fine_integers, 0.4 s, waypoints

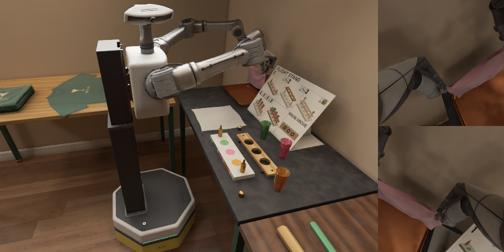R 765 97 202, 0 0 -100, 100 -4 0, 0, tips 17 40 134, 19 55 134, 7 49 67, -12 47 60. L 771 299 202, 0 0 -100, -100 4 0, 0, tips 17 -42 135, 19 -53 135, 7 -48 68, -11 -47 60. Base. Camera -53 -1077 670, 23 81 -54, 96 -27 0
76474,9725,20160,22655,21714,-23,0,1688,4043,13408,1885,5462,13418,723,4856,6733,-1153,4674,6036,77102,29875,20196,-21790,22618,42,0,1715,-4230,13453,1878,-5267,13480,736,-4818,6757,-1069,-4700,6018,0,0,0

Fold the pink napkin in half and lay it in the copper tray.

76411,9895,19458,22652,21716,-25,0,2287,8437,10908,2662,1595,10806,721,4859,6727,-1156,4681,6038,77031,30037,19471,-21784,22628,47,0,2374,-8796,10781,2798,-1007,10493,734,-4817,6802,-1067,-4636,6029,-4,-1,-4
